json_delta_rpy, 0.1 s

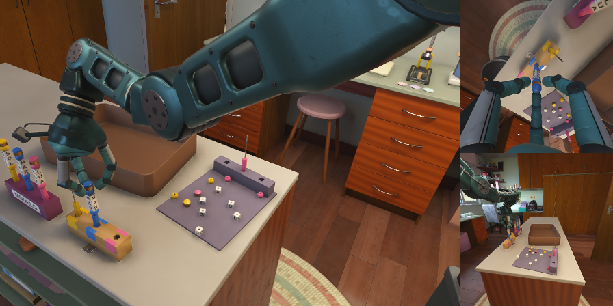R 551 -187 167, 0 0 -100, -5 -100 0, 24, tips 0 -20 152, 18 10 153, -18 10 152. Base. Camera 158 244 614, 20 -80 -56, -96 -28 6

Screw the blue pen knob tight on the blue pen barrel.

{}
